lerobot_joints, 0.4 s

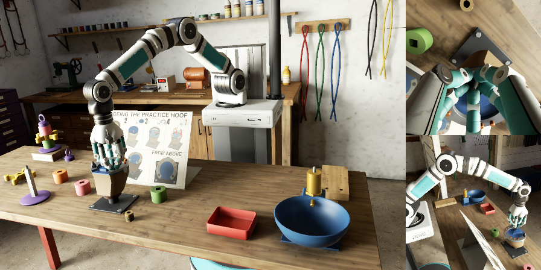R joints 22 41 75 1 64 79, 655 -242 167, 0 1 -100, -20 -98 -1, 12, tips 0 -15 147, 13 -4 147, 8 11 146, -8 11 147, -14 -4 147. Torso joints 681. Base. Camera 1463 436 596, -87 -37 -33, -36 93 -9
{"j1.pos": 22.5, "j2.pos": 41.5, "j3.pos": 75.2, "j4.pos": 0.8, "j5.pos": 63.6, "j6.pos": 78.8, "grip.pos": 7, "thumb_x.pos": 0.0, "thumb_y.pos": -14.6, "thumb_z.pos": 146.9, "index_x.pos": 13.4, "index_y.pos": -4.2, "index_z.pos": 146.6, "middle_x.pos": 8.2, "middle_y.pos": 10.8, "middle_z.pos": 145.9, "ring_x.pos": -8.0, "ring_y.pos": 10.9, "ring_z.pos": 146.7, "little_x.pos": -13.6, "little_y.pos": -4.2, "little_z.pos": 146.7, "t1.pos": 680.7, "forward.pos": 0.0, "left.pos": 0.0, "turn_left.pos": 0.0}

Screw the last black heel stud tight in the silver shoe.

{"j1.pos": 22.4, "j2.pos": 41.5, "j3.pos": 75.2, "j4.pos": 0.5, "j5.pos": 63.5, "j6.pos": 127.2, "grip.pos": 0, "thumb_x.pos": 0.0, "thumb_y.pos": -5.1, "thumb_z.pos": 142.1, "index_x.pos": 1.4, "index_y.pos": -1.2, "index_z.pos": 139.6, "middle_x.pos": 1.5, "middle_y.pos": 2.4, "middle_z.pos": 140.0, "ring_x.pos": -0.7, "ring_y.pos": -0.7, "ring_z.pos": 139.2, "little_x.pos": -0.6, "little_y.pos": -1.8, "little_z.pos": 139.7, "t1.pos": 680.7, "forward.pos": 0.0, "left.pos": 0.1, "turn_left.pos": 0.0}
